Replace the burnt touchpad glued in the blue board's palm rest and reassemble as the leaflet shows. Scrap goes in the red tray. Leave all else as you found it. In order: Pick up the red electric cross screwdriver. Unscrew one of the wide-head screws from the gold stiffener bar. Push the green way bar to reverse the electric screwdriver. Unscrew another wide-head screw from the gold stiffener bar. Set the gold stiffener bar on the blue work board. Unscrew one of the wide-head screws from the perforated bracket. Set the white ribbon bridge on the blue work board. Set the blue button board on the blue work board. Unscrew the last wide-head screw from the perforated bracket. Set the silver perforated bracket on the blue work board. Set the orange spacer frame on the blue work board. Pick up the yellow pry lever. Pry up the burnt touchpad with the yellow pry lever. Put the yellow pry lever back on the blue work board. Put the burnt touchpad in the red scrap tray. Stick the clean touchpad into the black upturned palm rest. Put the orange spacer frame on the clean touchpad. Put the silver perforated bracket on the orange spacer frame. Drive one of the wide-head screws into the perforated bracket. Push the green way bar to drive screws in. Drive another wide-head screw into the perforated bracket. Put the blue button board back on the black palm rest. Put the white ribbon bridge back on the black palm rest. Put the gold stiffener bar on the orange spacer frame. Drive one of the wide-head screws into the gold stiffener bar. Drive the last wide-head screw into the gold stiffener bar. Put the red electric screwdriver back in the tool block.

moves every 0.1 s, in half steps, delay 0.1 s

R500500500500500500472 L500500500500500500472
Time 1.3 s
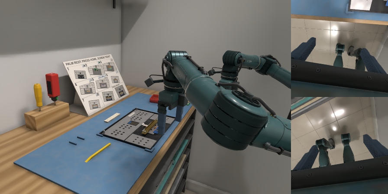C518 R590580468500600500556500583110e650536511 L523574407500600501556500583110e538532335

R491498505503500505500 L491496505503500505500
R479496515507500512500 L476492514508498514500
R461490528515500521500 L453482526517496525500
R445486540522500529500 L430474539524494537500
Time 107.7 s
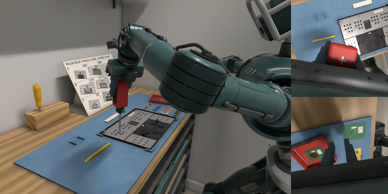C518 R559597558499600500591500458024e637544552 L478552421474589536581500558042e518516333

R535518496499506498500
R513520499
hold
hold
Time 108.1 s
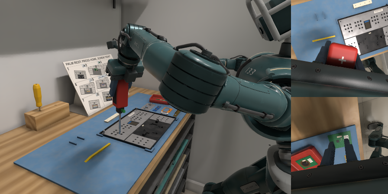C518 R566600557500600500589500455024e641544551 L478552421474590536581500558042e518516333

hold
R499520503
R501538506
R501538506
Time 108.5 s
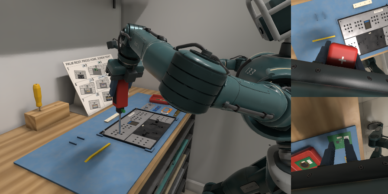C518 R566602557500600500589500455024e641544551 L478552421474590536581500558042e518516333

R501526502
R500514500
R500508500498502501500
R500506500
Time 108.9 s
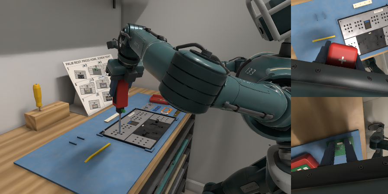C518 R566609558500600500589500455024e640545551 L478552421474590536581500558042e518516333

R500504500500500500476
hold
R502502499
hold
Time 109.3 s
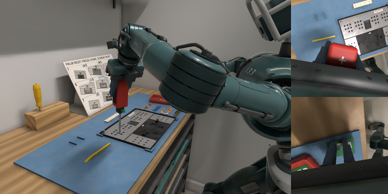C518 R566609558500600499589499454013e640545551 L478552421474589536581500558042e518516333

R498500501
R498484501
R496464498
R488446479500490500500
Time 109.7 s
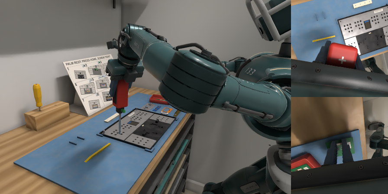C518 R566607558500600499589500454013e640545551 L478552421474590536581500558042e518516333

R474444455500478500500e477488504
R453462428500462500500e456496505
R438486404500450500500e430504504
R432500394500446500500
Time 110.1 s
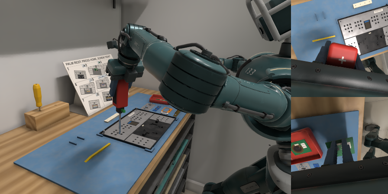C518 R556598543500600499598500479013e631544552 L478552421474590536581500558042e518516333

R432498394500446500500
R432498394498446501500
R432498394498446501500
R432498394500446500500
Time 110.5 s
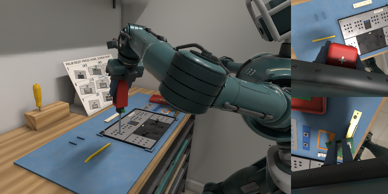C518 R542597520500600499598500519013e612547549 L478552421474590536581500558042e518516333

R430498393500446500500
R430498393500446500500
R432498394499446503500
R434498393499446503500
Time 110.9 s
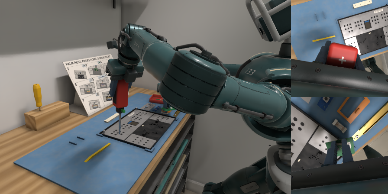C518 R529597499501600500585500552013e594548543 L478552421474590536581500558042e518516333

R432498394498446501500
R432498394500446500500
R434500397501450502500
R447506418499458503500
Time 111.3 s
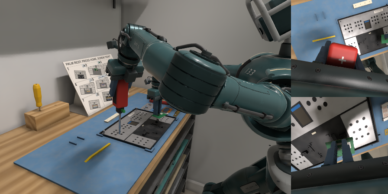C518 R514597474501600500554500584013e570548523 L478552421474590536581500558042e518516333

R463512441498470501500
R480518470498484501500
R494518490
R500512500
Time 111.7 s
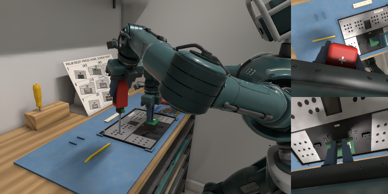C518 R508600465500600499541501591013e565549516 L478552421474590536581500558042e519517333

hold
hold
hold
R501512502
R500526504503500501500
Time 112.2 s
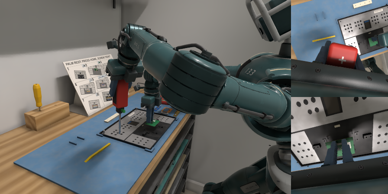C518 R508601465500600499541501591013e565549516 L478552421474590536581500558042e519517333

R500532504
R500528500
R500522500
R500514500
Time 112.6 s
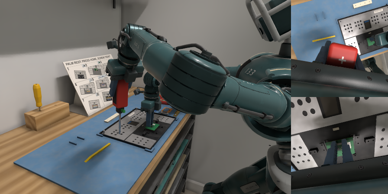C518 R509607466500600500541500591013e565552516 L478552421474590536581500558042e518517333

R500510500
R500510500
R500508500
hold
